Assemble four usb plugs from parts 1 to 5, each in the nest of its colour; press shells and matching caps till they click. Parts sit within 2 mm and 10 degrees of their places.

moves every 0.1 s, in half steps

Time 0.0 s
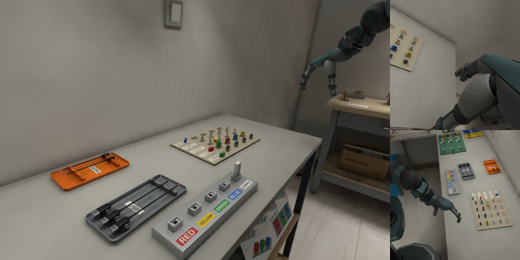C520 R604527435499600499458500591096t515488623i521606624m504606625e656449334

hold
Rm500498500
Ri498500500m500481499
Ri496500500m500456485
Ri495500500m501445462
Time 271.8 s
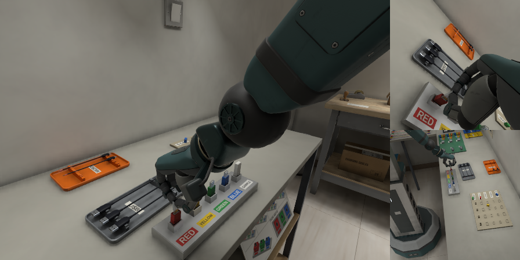C520 R495566332502599511428494569000t518536606i519552608m507544564e557452261

R500512500
R500510500
R500508500
R500506500
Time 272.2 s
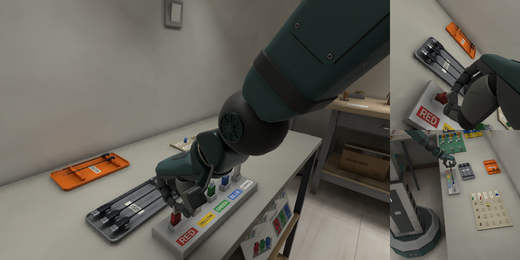C520 R495568332502599511428494569000t518536606i519552608m507544564e556453262

R500506500
hold
hold
hold
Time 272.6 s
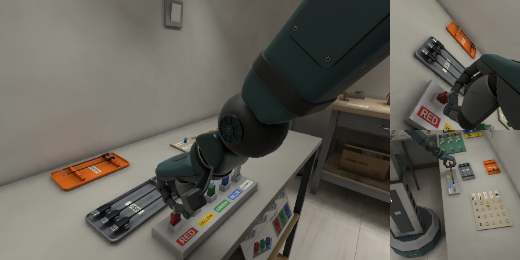C520 R495569332502599511428494569000t518536606i520552608m507544564e555453263

hold
Rt500502499i500498499
Rt499500500i500499500
Rt500498500i500502500
Rt500495500i500504500
Ri500504500
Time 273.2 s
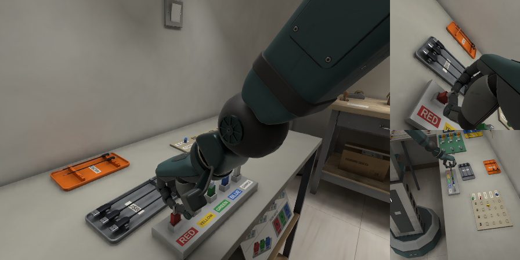C520 R495569331502599511428494569000t518534606i519554608m507544564e555453263

Rt500498500i499505500m500500501
Rt500502500i499505500m500500505
Rm500500506
R500496500m500500506
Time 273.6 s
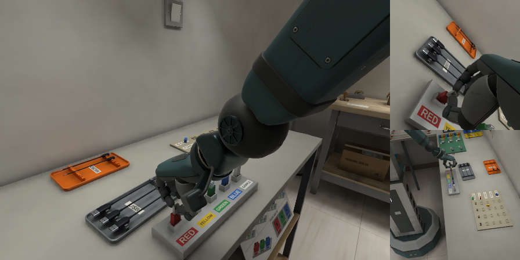C520 R495569332502599511428494569003t517533606i518559608m507543567e555453263

R500490500m500500505
R500486500m500500502
R501486498m500500502
R501490498
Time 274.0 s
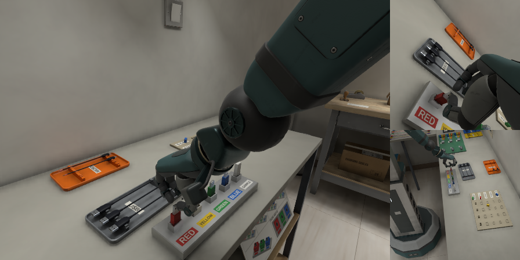C520 R495567331502599511428494569003t518534606i518560608m507543573e557452261

hold
hold
hold
Rt500504500i500495500
hold
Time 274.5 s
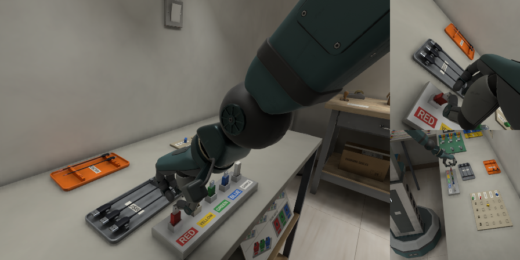C520 R495566331502599511428494569002t518534606i518560608m507543574e557452261

Ri500495500
Ri501495500
Rt500501500i501495499
Rt500497500i500499499
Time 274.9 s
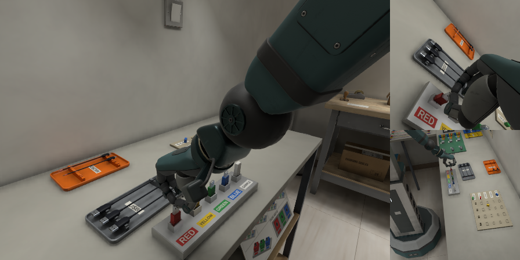C520 R495566331502599511428494569000t518538606i519553608m507543574e557452261

Rt501504498i501495497m500500499
Rt501512493i502488493m500500497
R500504500t503519488i504483488
R500510500t503519488i504484488m500500497
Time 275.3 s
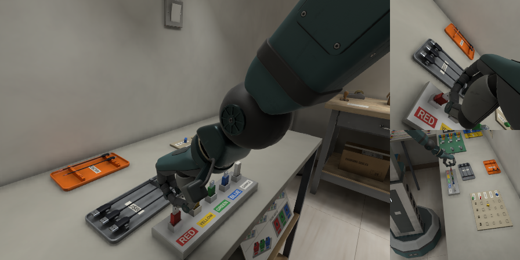C520 R495566331502599511428494569000t518539605i520549606m507543571e557452261

R501516498t503520487i504483487m500500497
R503522499i504483488m500500497
R503528499t503519488m500500497
R504532499i504484488m500500497
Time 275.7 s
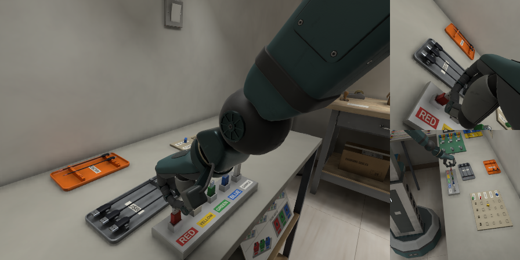C520 R495568331501599512428493569000t518540605i520550606m507543568e556453262

R505534497i504483488m500500497
Rm500500497
R505526497497500497500t502517491i503484491m500501498
R504516499i503485491
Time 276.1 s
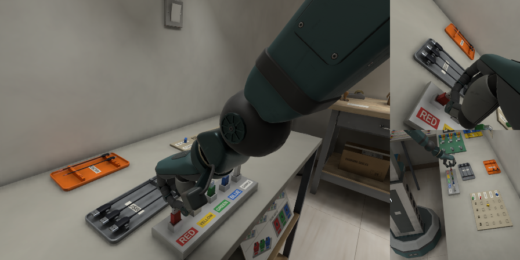C520 R495568331501599512428493569000t518540604i520550605m507544564e556453262

R504508499i503484491
R502500501
R504496501t503518489i504483489m500501499
Rt503519487i504483487
